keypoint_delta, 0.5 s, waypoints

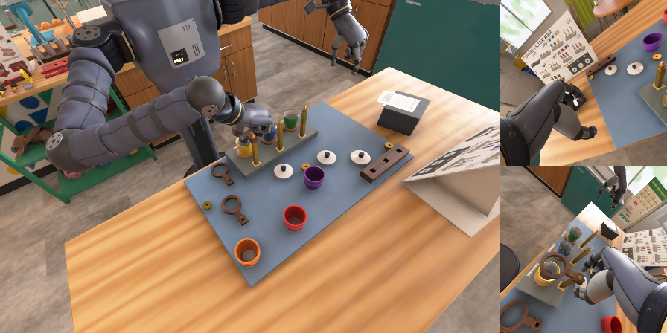R -34 437 451, 0 100 3, 81 -2 59, 20, tips 15 22 124, 15 71 125, 6 43 68, -10 41 61, -21 40 55. L 257 394 695, 0 100 0, -62 0 79, 41, tips 15 -8 124, 15 -85 126, 7 -44 74, -10 -41 66, -21 -39 59. Base. Camera 589, -8 78 62, 99 10 0

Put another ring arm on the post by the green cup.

R500490500497500497504500502t500499500i500500500m500501505r500500504l500500503 L500500500502500497497500504t500499500i500500500m500500499r500500499l500500500 B500500500
